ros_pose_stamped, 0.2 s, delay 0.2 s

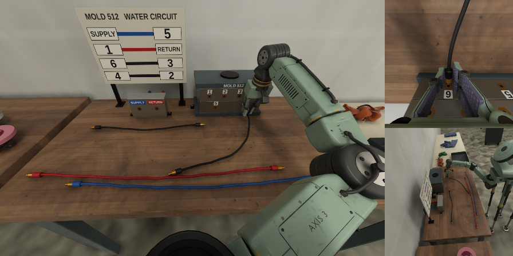R 770 -277 70, 23 0 -97, 0 100 0, 16. Base. Head -2 40. Camera 241 -3 417, 76 -3 -64, -4 -100 0
pose: {position: {x: 0.7698, y: -0.2766, z: 0.0696}, orientation: {x: 0.002, y: 0.993, z: -0.001, w: 0.115}}
gripper: {position: 0.0164}
base: {forward: 0.0000, left: 0.0000, turn_left: 0.000}
head: {pan: -0.036, tilt: 0.700}

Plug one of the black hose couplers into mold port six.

pose: {position: {x: 0.7856, y: -0.2772, z: 0.0695}, orientation: {x: -0.001, y: 0.993, z: -0.001, w: 0.114}}
gripper: {position: 0.0000}
base: {forward: 0.0000, left: 0.0002, turn_left: 0.000}
